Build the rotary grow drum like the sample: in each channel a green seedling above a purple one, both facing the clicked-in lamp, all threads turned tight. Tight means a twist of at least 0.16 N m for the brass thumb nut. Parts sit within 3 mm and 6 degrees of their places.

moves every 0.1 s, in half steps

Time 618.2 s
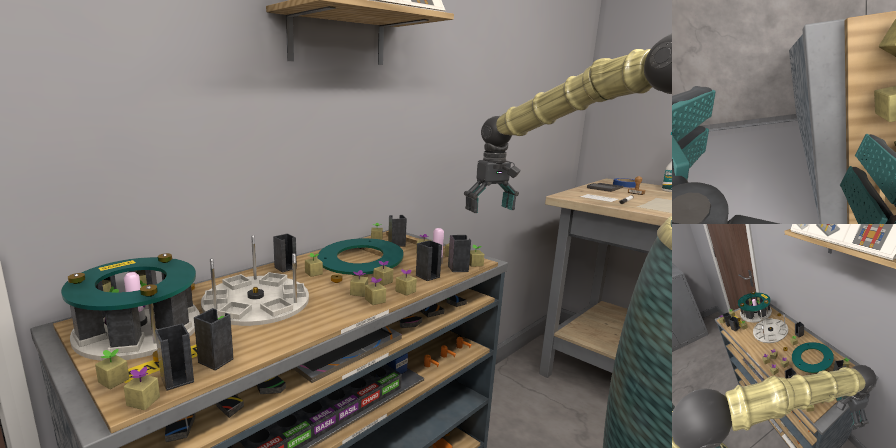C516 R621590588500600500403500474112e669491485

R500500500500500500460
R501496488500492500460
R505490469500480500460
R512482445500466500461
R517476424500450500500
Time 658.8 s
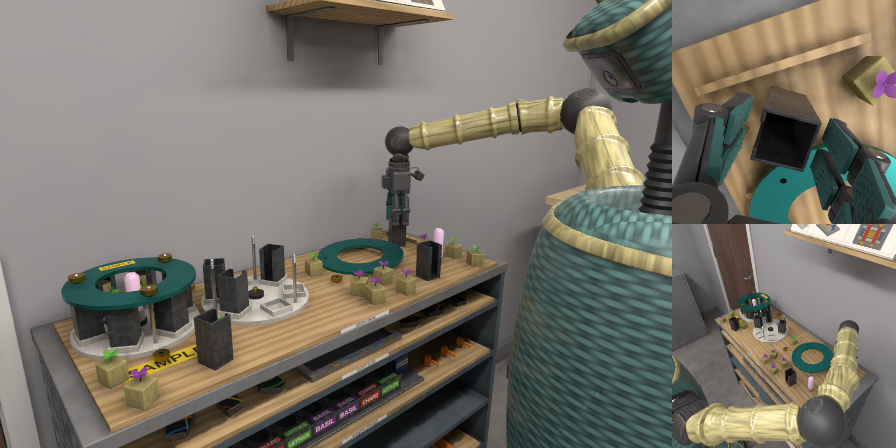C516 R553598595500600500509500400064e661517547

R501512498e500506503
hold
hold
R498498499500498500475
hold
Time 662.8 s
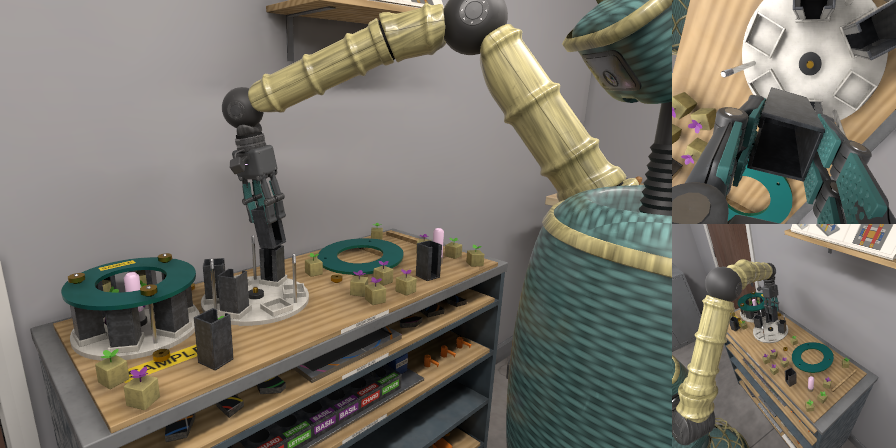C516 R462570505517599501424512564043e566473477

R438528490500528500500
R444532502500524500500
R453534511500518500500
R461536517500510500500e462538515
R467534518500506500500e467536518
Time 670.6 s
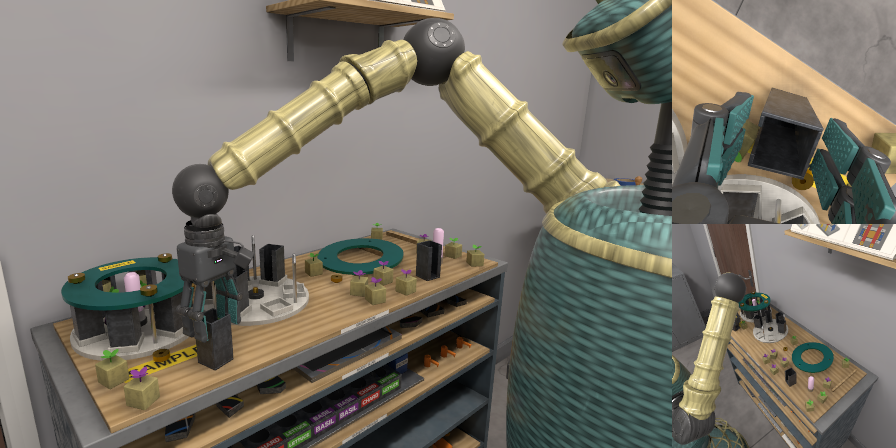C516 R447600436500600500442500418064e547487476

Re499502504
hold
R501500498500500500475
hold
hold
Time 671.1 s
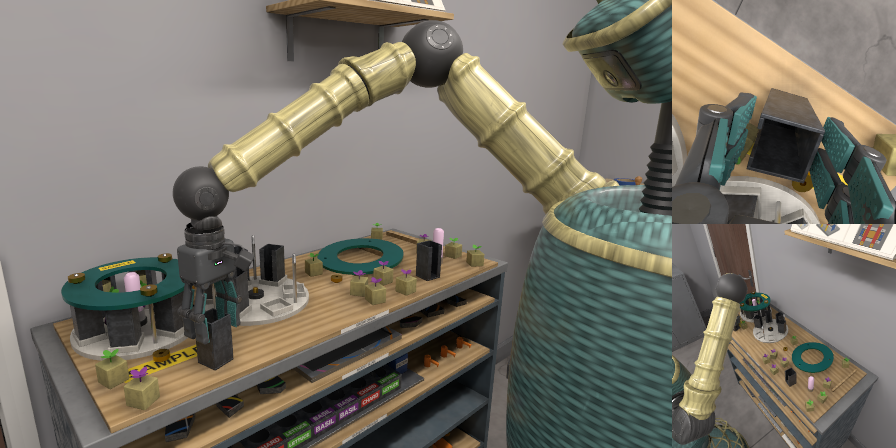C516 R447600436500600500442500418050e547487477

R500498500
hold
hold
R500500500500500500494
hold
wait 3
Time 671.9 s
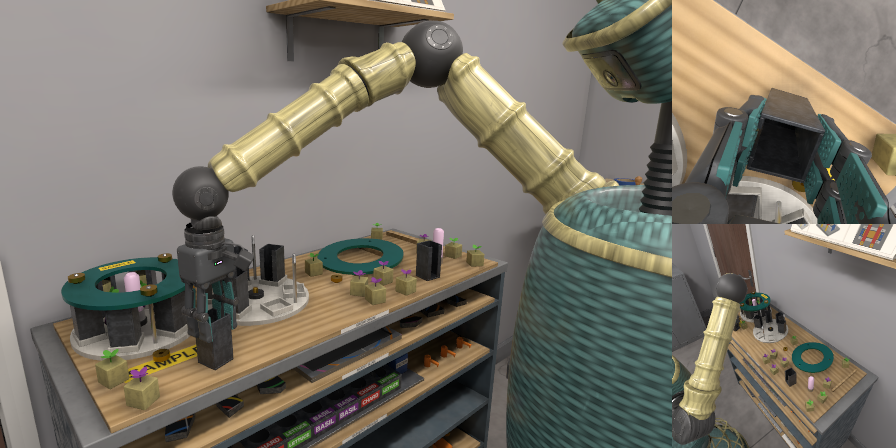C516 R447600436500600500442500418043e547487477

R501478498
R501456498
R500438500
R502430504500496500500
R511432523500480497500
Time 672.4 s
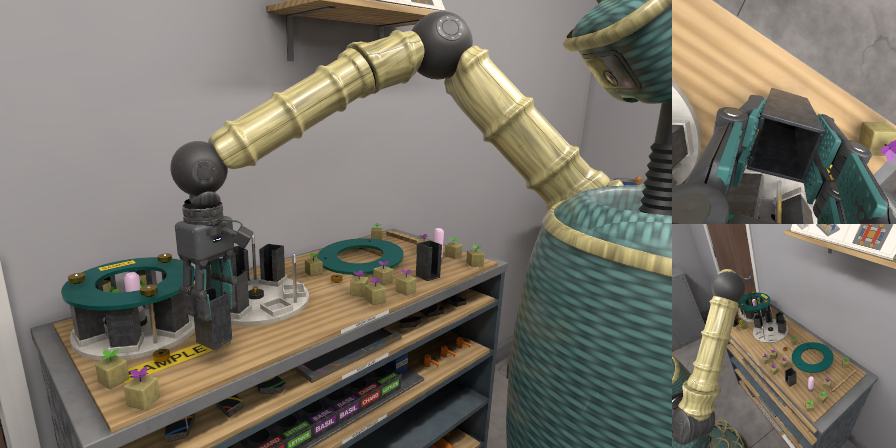C516 R448588436500600500443500418043e551483476

R525442545502462494500e532500552
R535468564503446492500
R540496575503436492500
R542512579504432491500
R542514579506432492500e530524572
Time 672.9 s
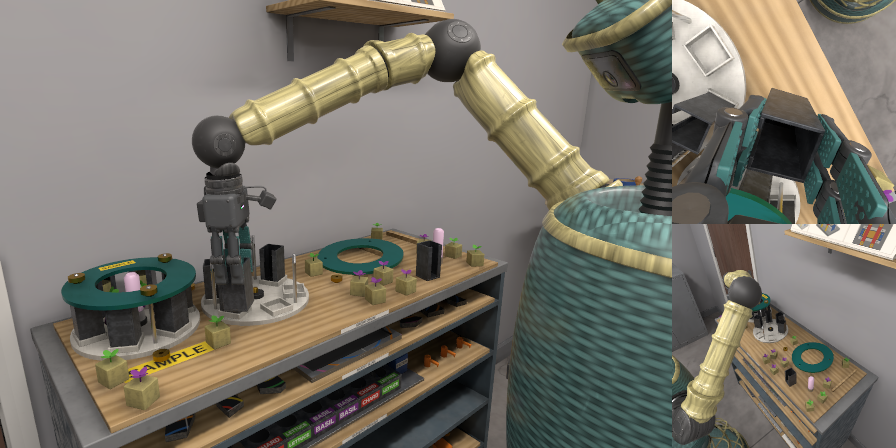C516 R457582454505600504491504401043e560485494

R542512579507432493500e535522569
R542514579509432494500e538520564
R541514573511434495500e542518559
R536514567508440496500
R527520551507454497500
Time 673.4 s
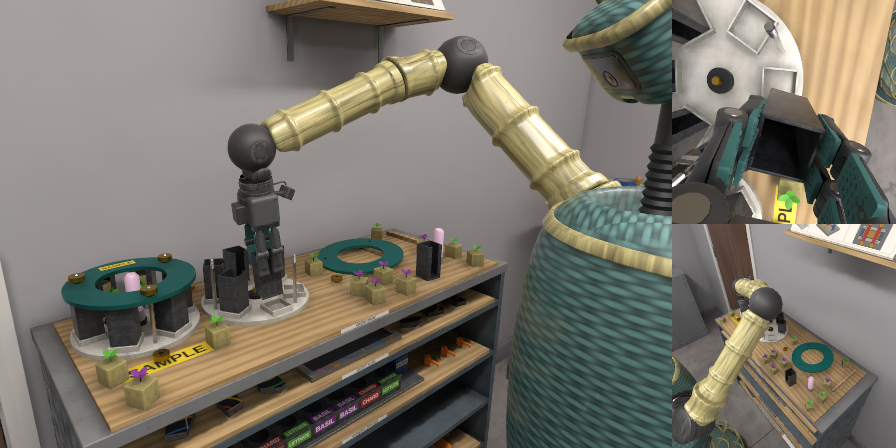C516 R467585475503599514551511415043e571491512

R519526535506468499500
R508528516503484500500
R502526504
R500516500
hold
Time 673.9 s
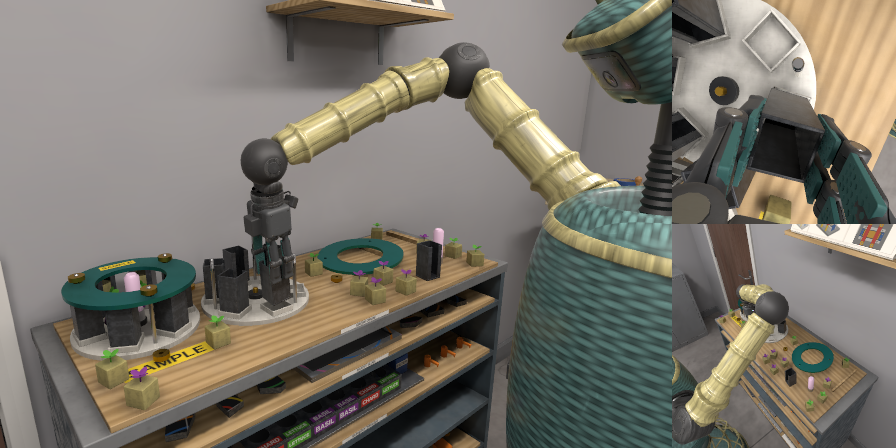C516 R470592480502599517563512423043e572493515

hold
R501504498
R500510497
R500512497e494510505
R500510497
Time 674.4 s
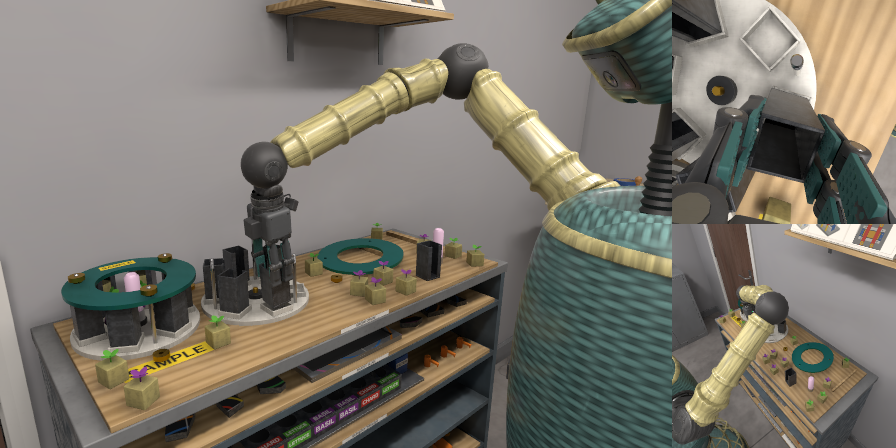C516 R470593479502599517563512423043e572494516

R500506493
R499504487498500499500
R499504494492500501500
R501508506484500501500
R502514511476500503500
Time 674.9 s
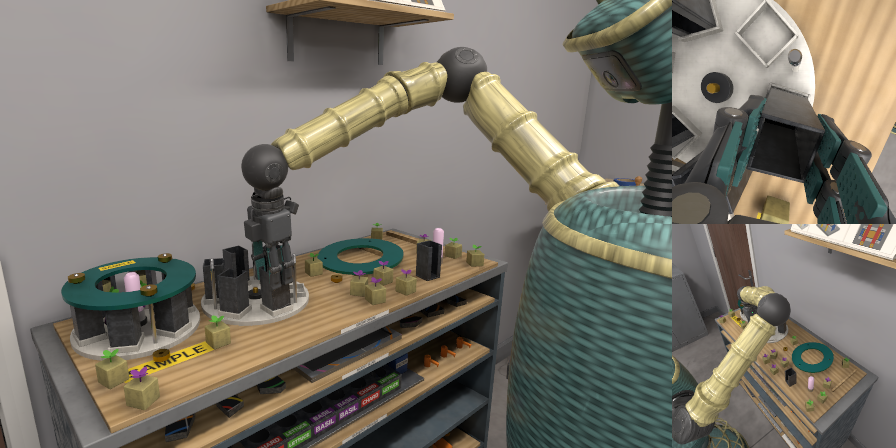C516 R470595479501599513563509423043e572496518

R502516514479500502500
R502510511484500501500
R501506508490500500500
hold
hold
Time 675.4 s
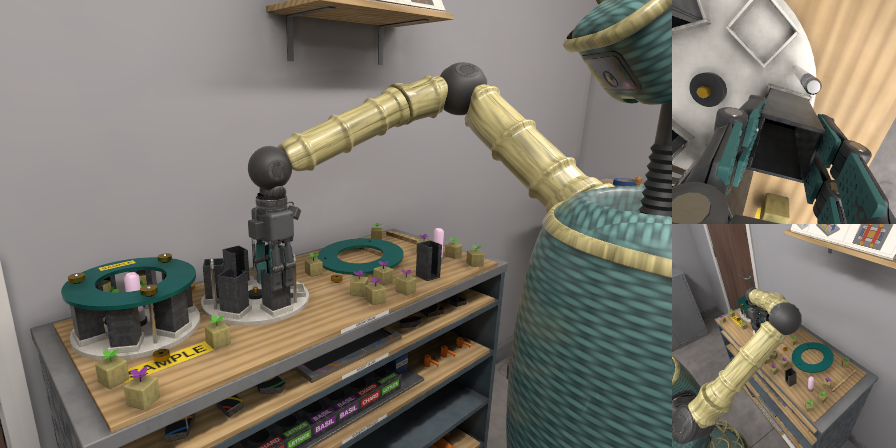C516 R470598482500600499563499422043e576503527

hold
R500502500500500500511
hold
hold
hold
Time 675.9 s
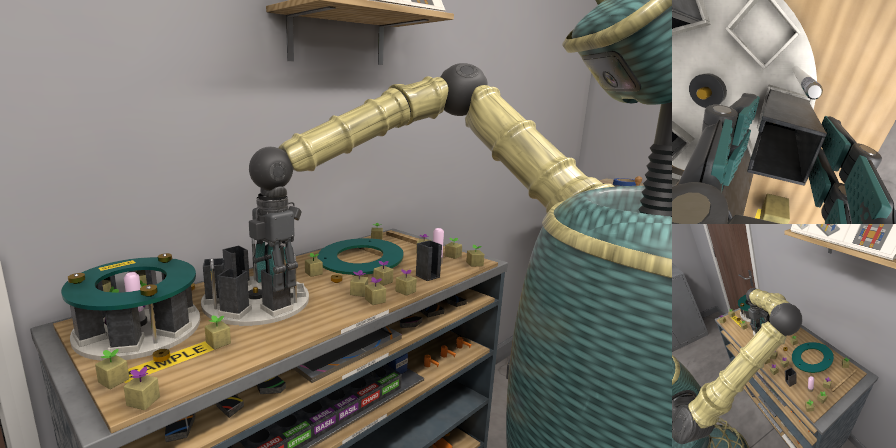C516 R470598482500600499563499422055e576503527

hold
hold
R500478500
R503454502e515484496
R517424507e534476500
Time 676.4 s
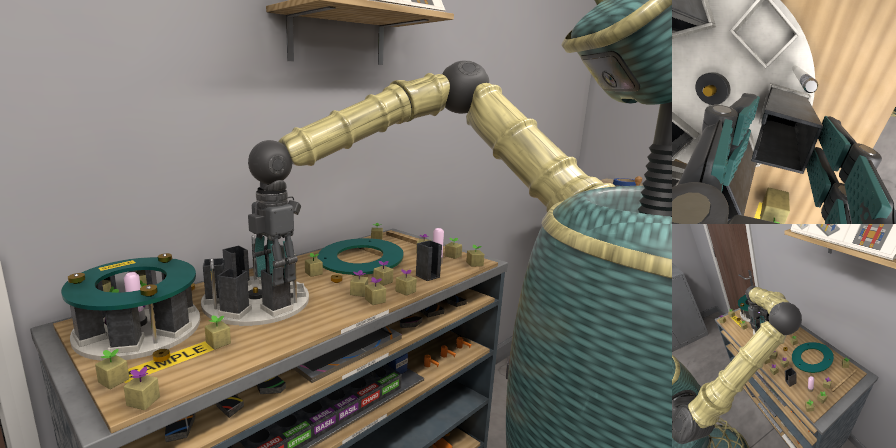C516 R471593482500600499563499422055e578501526

R531408515500502500500e552470503
R558414529e577472513
R582436541501504498500e595480525
R597466549501504498500e606494534
R605490552500504500509e611504537
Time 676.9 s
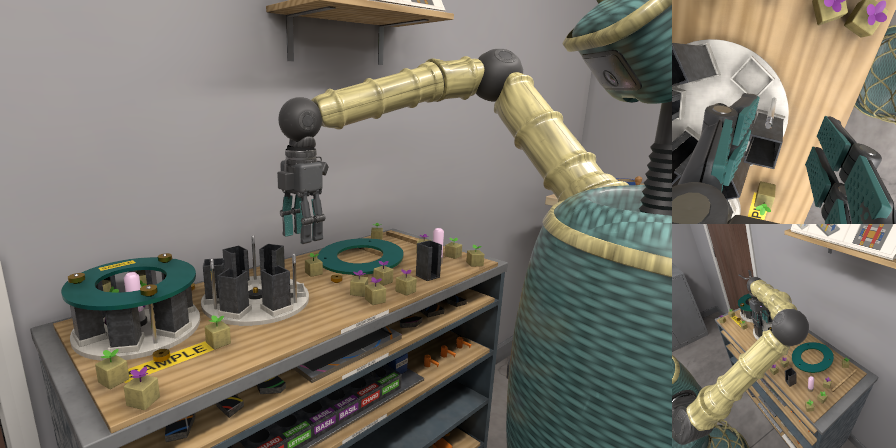C516 R488574491499600500561500421055e600495532

R607504554501504498500e613514538
R607508554501504498500e612522535
R607514554500504497500e613530534
R608512555500504497500e616534530
R608512555501506498500e616540526
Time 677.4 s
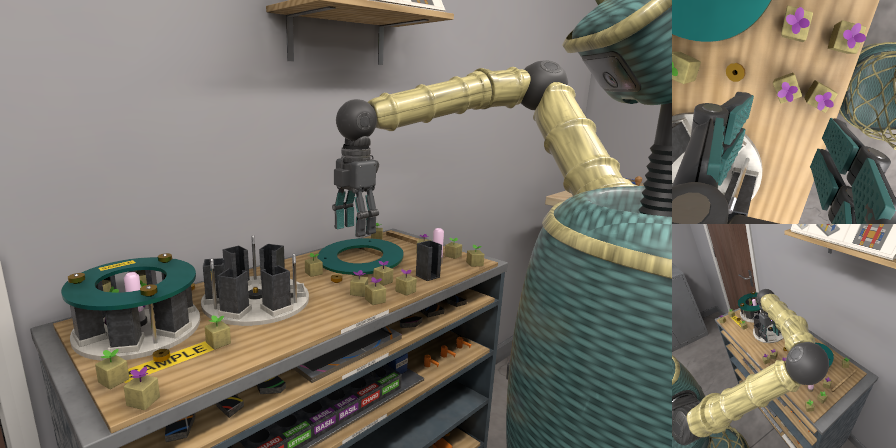C516 R517576506499600500558500418064e631502542

R608512552e618548524
R607512554500504497500e618556520
R607512554500504497500e614564515
R605516552501504498500e614574512
R600518549501504498500e606578509
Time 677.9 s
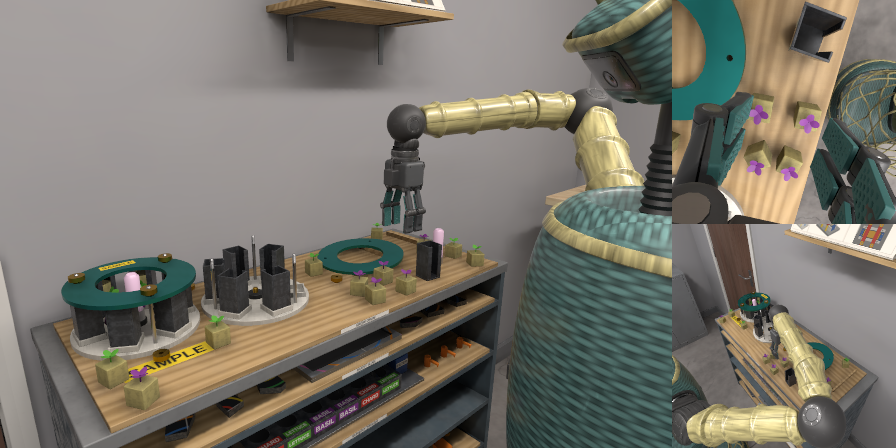C516 R546580521499600499554500416064e664519547

R592522546501504498500e593582504
R579528541500504497500e579580502
R550532526e548558502
R524530512e520532502
R506518502e503512502
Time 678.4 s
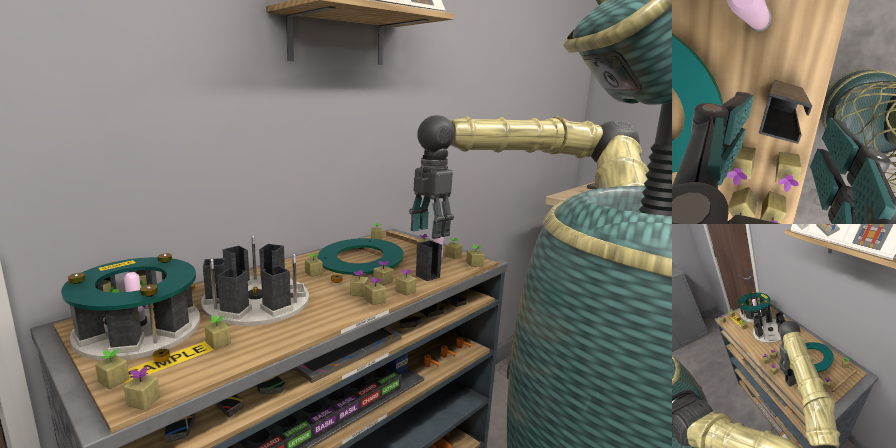C516 R563587530499600499552499415064e682537548

R500506497
hold
hold
R500516500
R498532499503502500500
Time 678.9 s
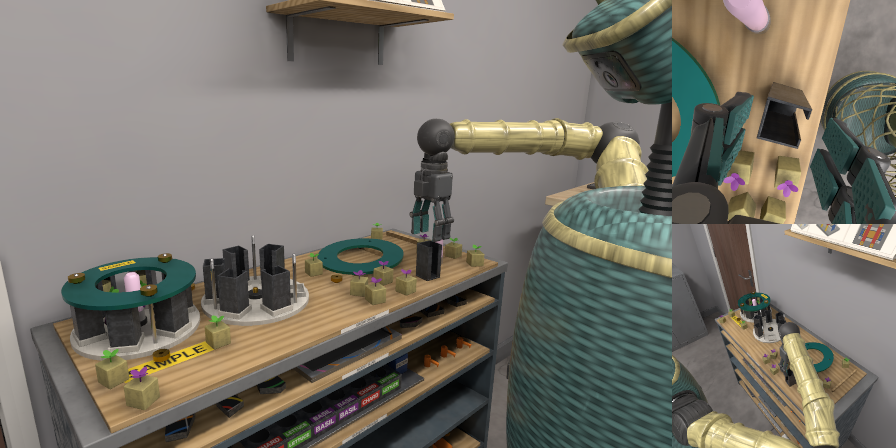C516 R563589530500600499552499415064e682538548

R498546499
R500548500500500500500
R500538500
R500526500
R500512497
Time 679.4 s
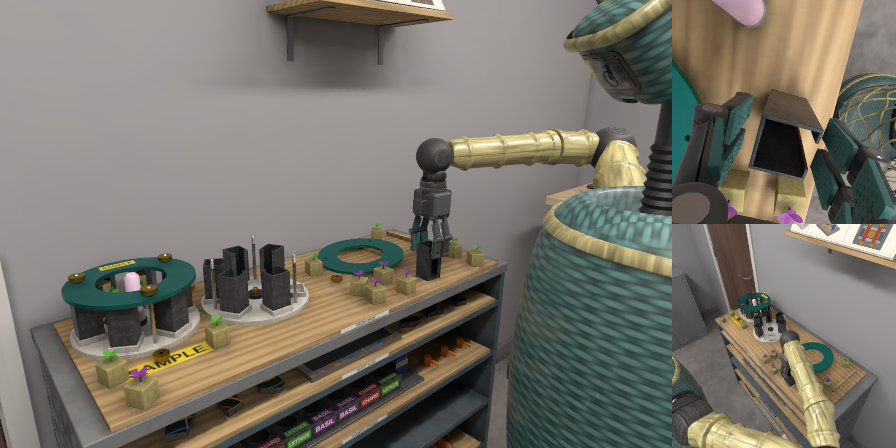C516 R563600530500600500552500414064e682541550

hold
hold
R498500499500500500475
R498500499
hold
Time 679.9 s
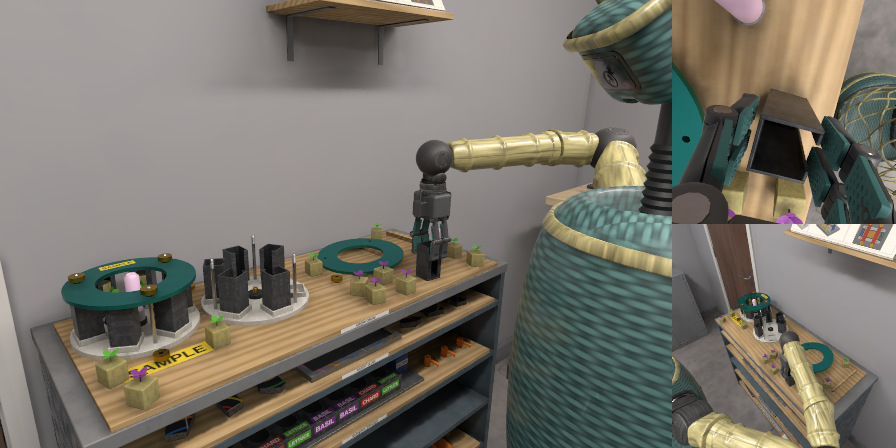C516 R563600530500600500552500414043e682541550

R500498500
hold
R500498500500500500494
hold
hold
R495476497500502500500
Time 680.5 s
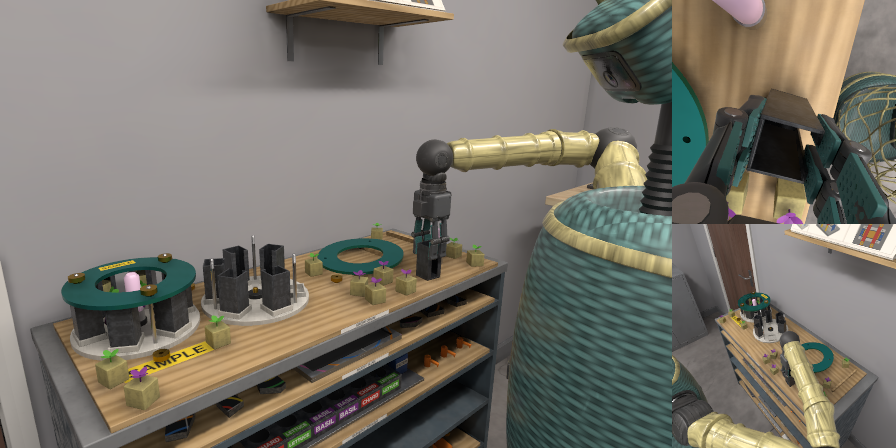C516 R563600530500600500552500414043e682541550

R486452495500508500500
R460436487500526497500e456436496
R435432478501544496500e426408494
R416444473499554494500
R409462470496560495500
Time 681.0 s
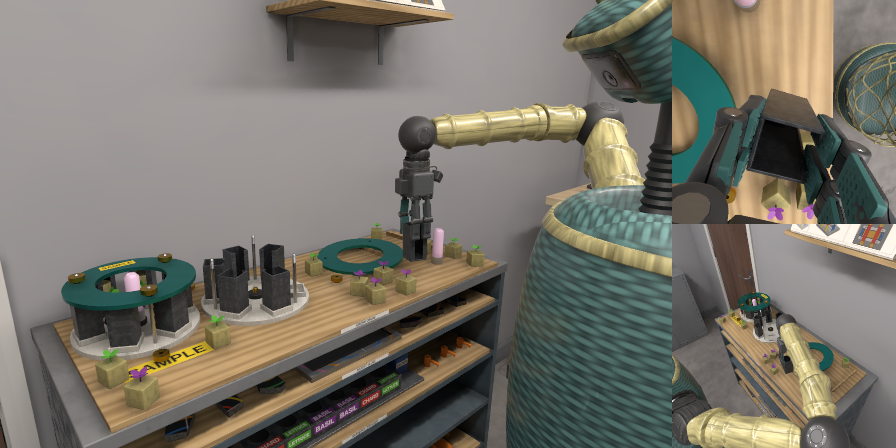C516 R550585526503600499525498403043e667522548

R408476471497564498500
R405484472496564499500e403432481
R405490472496564499500e403444481
R405492472496564499500e406448477
R406496470496564499500e410452475
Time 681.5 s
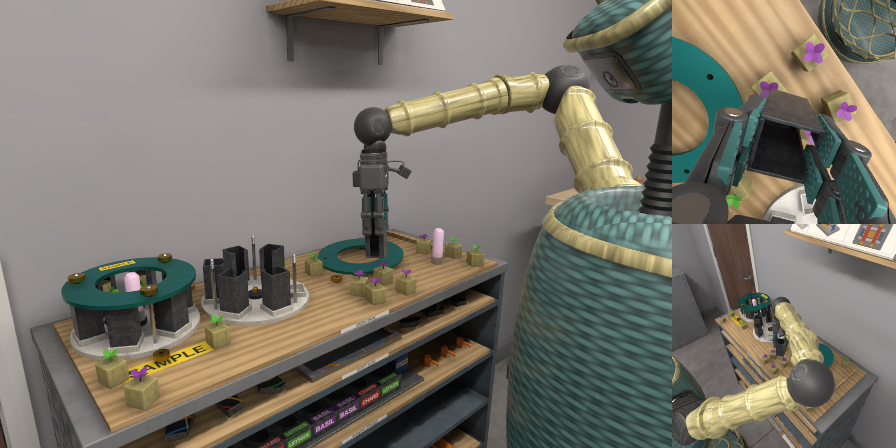C516 R525581518504600493465495406043e640502541

R408498471494564501500
R412500475494560501500
R416502477494558501500
R420504478495554504500e434478475
R426506477495552504500e440484477
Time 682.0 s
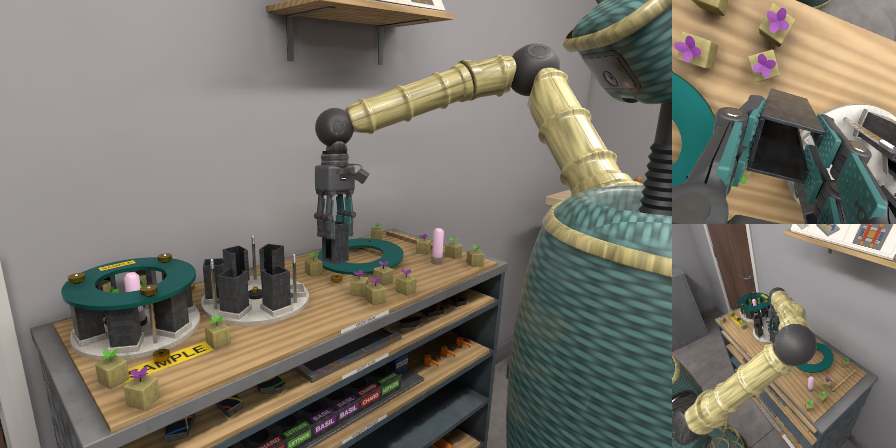C516 R501581511499599488421492439043e617492533

R432510479495548504500e444484475
R437512482496544502500e447484475
R443514484498540503500e450488477
R449518486498536503500
R461526489498528503500
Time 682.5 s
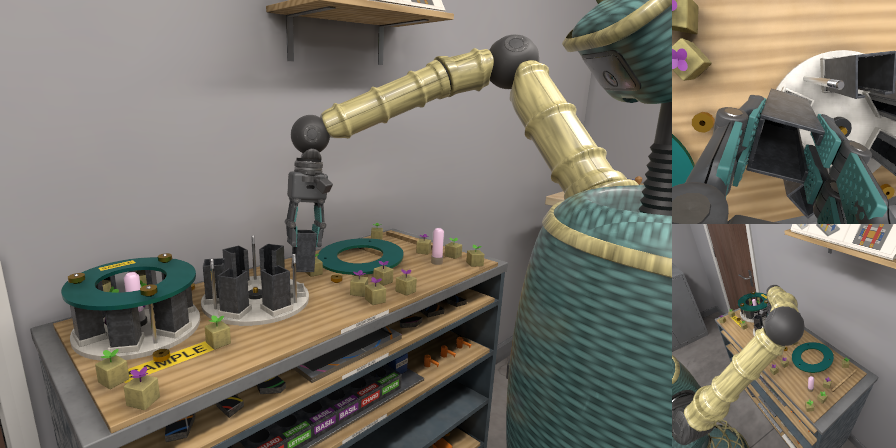C516 R484584505492599486404489476043e602488526

R470532494499520502500
R485534497499510502500
R496528499499504502500
R502516501
hold
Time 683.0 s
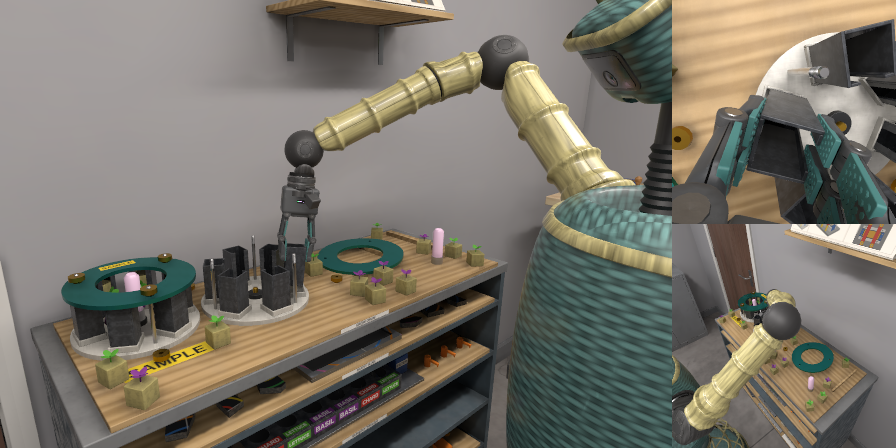C516 R480592504489598486402487485043e597489524

hold
hold
R501502498503500500500
R501506498
R501510498e499504504
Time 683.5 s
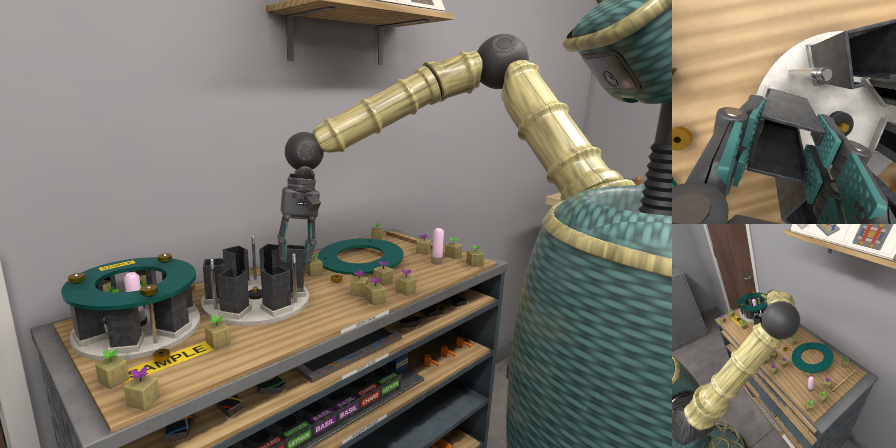C516 R480593504490599487402488485043e596488524

R502510501e500508507
R505506506
R509502509
R503504502508500496500
R498510496514500490500
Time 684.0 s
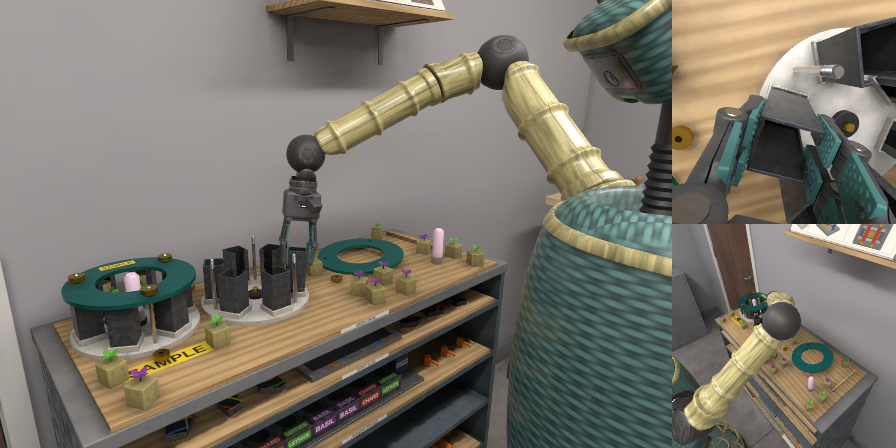C516 R481594505490599489402489485044e596489524

R491514489518500486500
R489514487518500486500
R492508487513500489500
R494508491509500494500
R496506495
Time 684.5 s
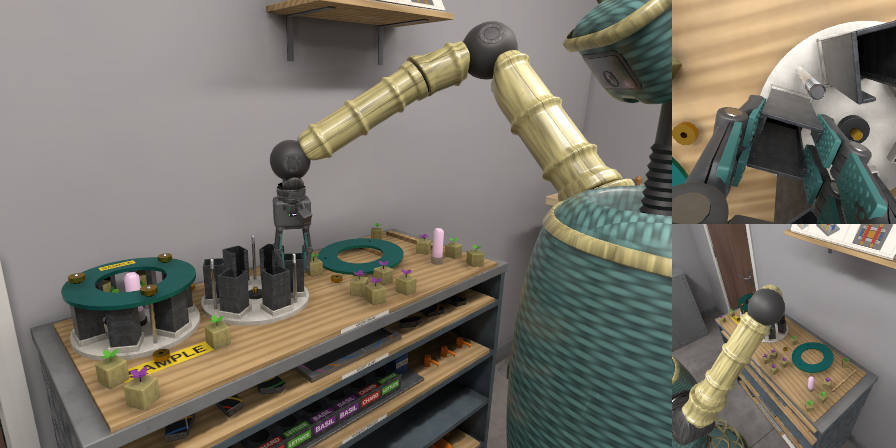C516 R479597502500600502401501484044e585483513

hold
hold
R500506497499500502511
R500506497e504506508
Re506504509
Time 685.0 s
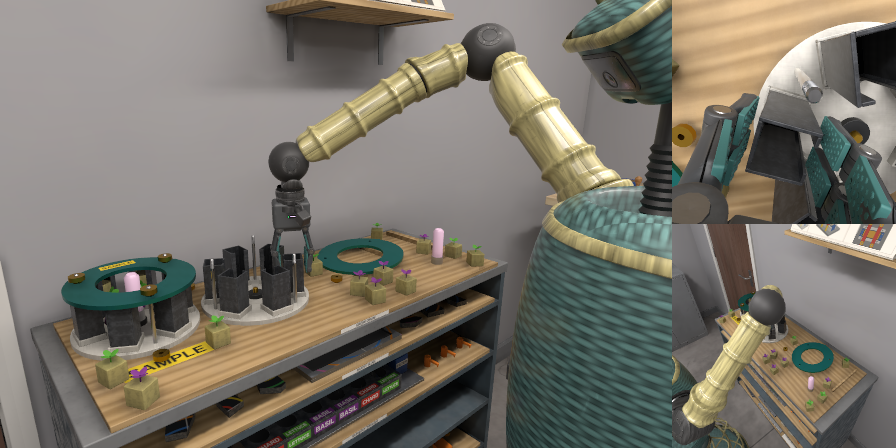C516 R478598502500600501401501484055e584484513

hold
hold
hold
hold
hold
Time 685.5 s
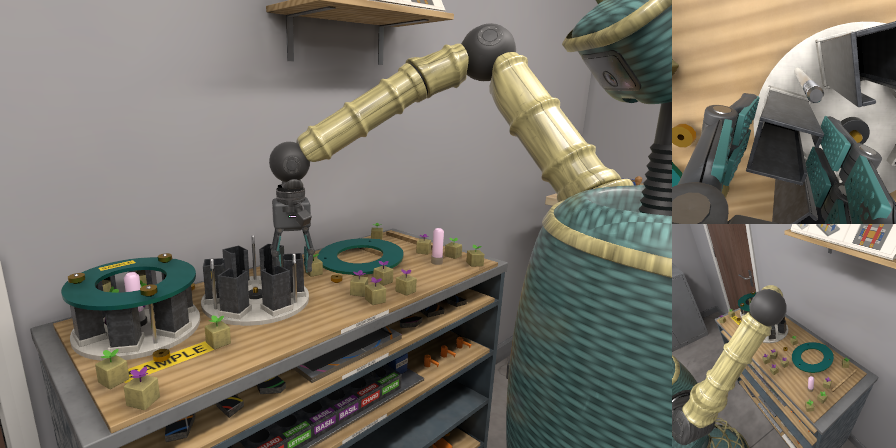C516 R478598502500600501401500484055e585484514

R500478500
R500454500
R507430505499498502500e534484500
R520422514496494499500e550490513
R544436541490486497500e570508540
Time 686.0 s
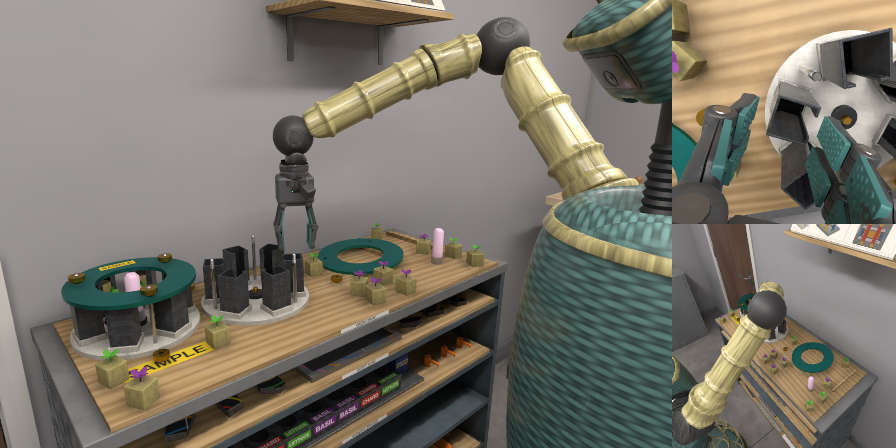C516 R481582505500600499402500481055e592481514

R570462564485476497500e584528565
R582488578482472494500e589542575
R585502580483470493500e581550572
R585512577484470491500e573554566
R585516577483470490500e567554557
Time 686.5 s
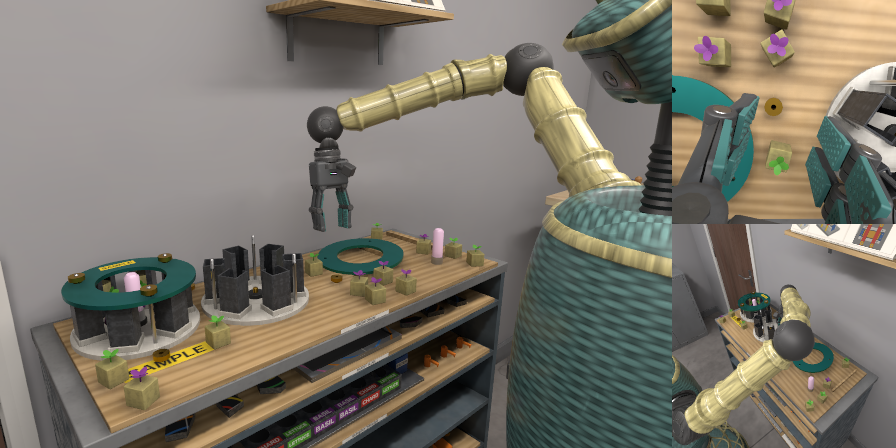C516 R504581526507599484410499456055e614492532

R587516578483472490500e560552550
R587518578484472488500e553550543
R585516577486470488500e546546535
R583516576486470488500e540542531
R585516577486470485500e535538527
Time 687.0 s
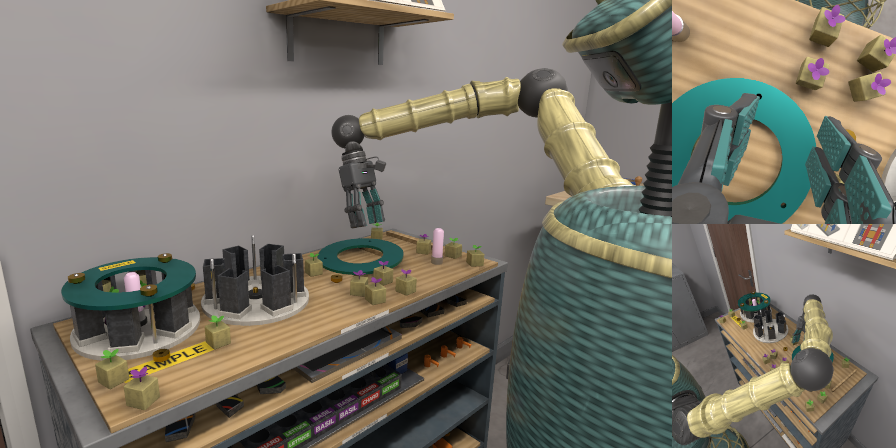C516 R527585547522594474426499433055e630505544

R585516580489470485500e530536524
R584516579489470485500e528534520
R584516579489470485500e523530516
R581518577490472483500e511510505
R577520574493472483500e492478487
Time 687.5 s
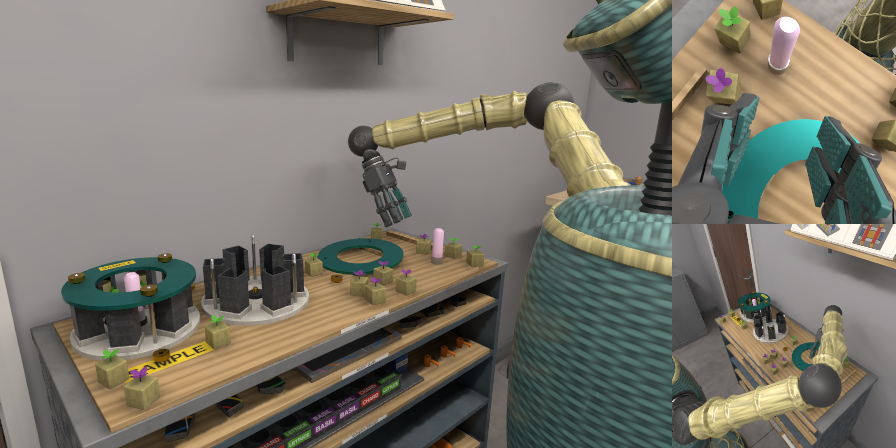C516 R550589569541587472446499416055e637513549

R566524569494474484500e472454473
R555526561495478487500e458450470
R534528546499486492500e456462476
R514526529501494496500e468484490
R502516514
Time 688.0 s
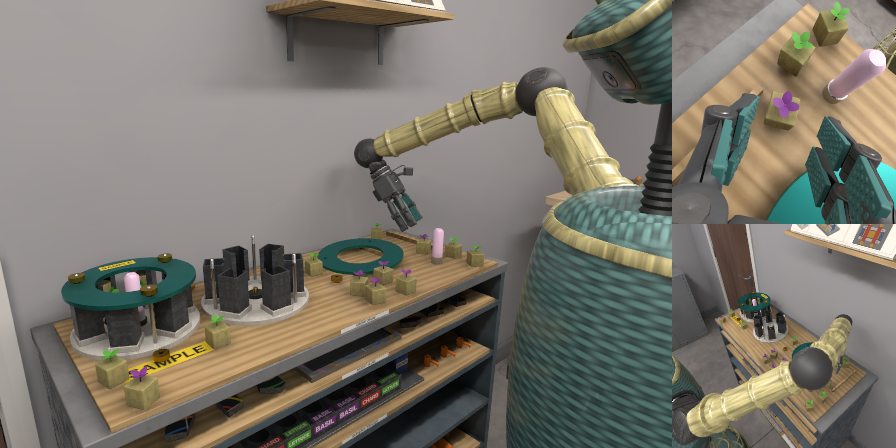C516 R560596582552582475457499410055e630505543

hold
hold
hold
hold
hold
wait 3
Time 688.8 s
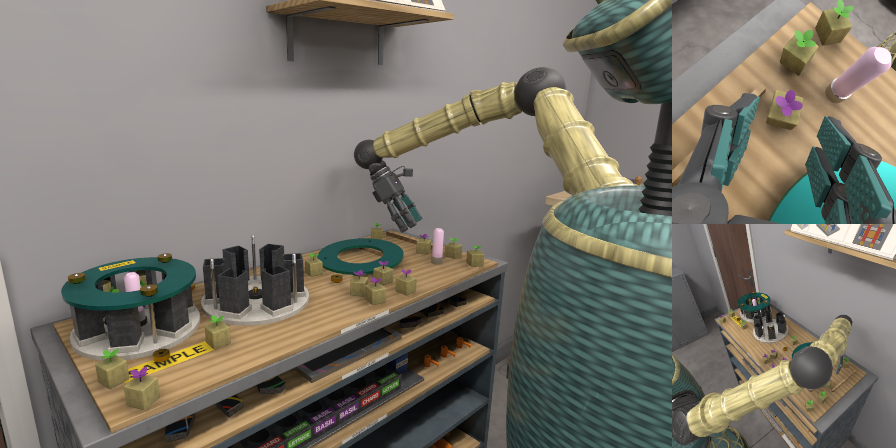C516 R560597582552582476458500409055e629505543

R505518493500498500500
R511540491
R516554492
R516558492e507522515
R513546492e508520513
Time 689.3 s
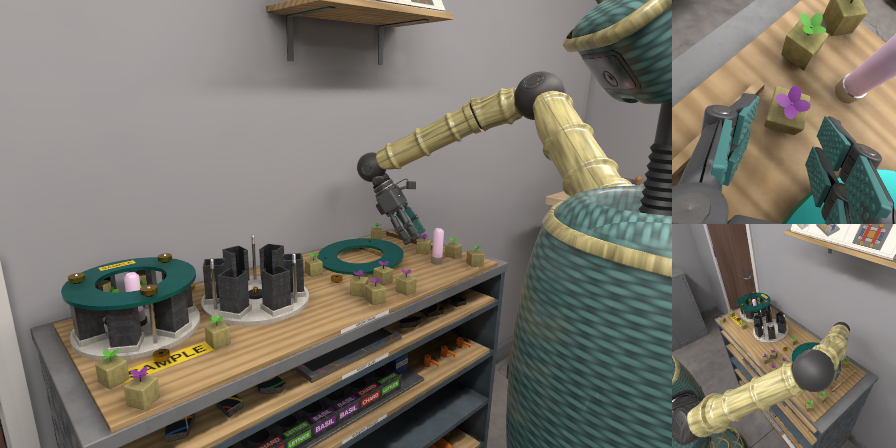C516 R562608580552582476458500409055e630508545

R509528494e504512508
R503512495e502506504
hold
hold
R500500500500500500478
hold
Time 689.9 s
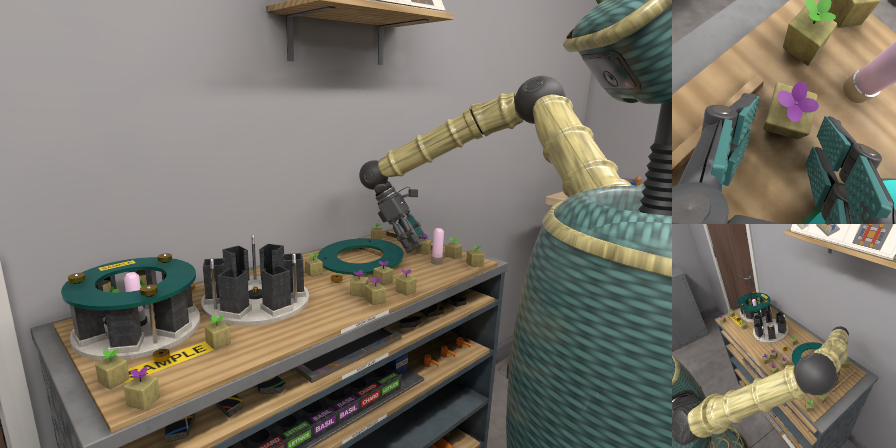C516 R564612580552582476458500409055e631510547

hold
hold
hold
hold
hold
hold
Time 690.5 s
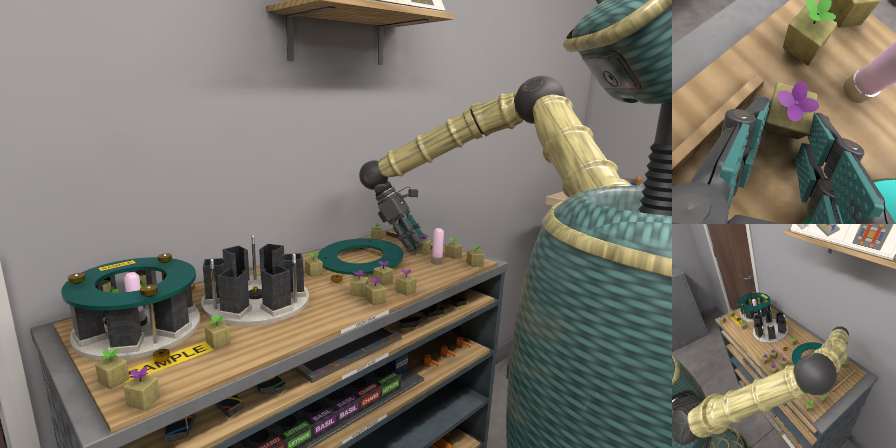C516 R564612580552582476458500409035e631510547

hold
R500498497500500500496
hold
hold
hold
R501482488502500501500
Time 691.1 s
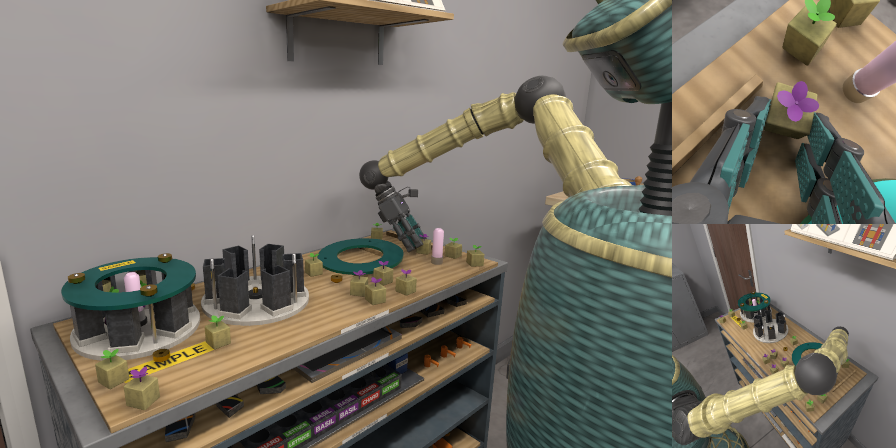C516 R564611579552582476458500409035e631510547

R500464473502502504500
R480448449507502510500e533468477
R455442432513502519500e532462472
R433446425517504524500e522458469
R417452427518506527500e508462471
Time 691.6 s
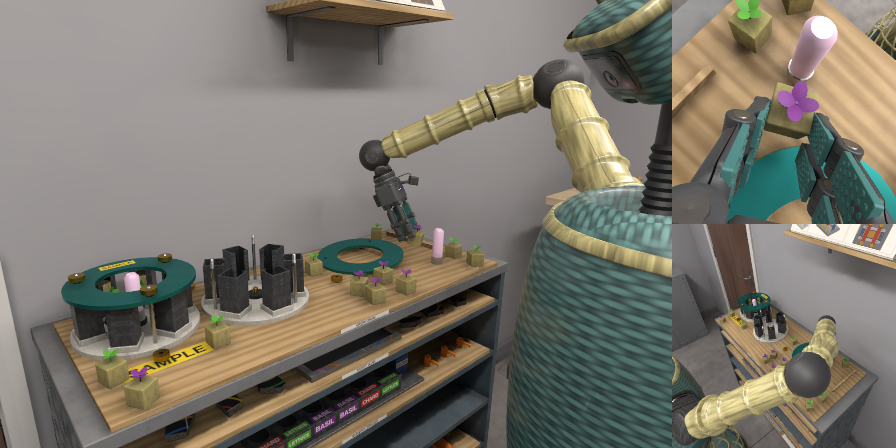C516 R553598564538591485456503410035e637501540

R408460432519506528500e497464473
R406462436519506528500e488464472
R403464436519506528500e482462470
R400466437521506529500e474460467
R399470438522506531500e468458462
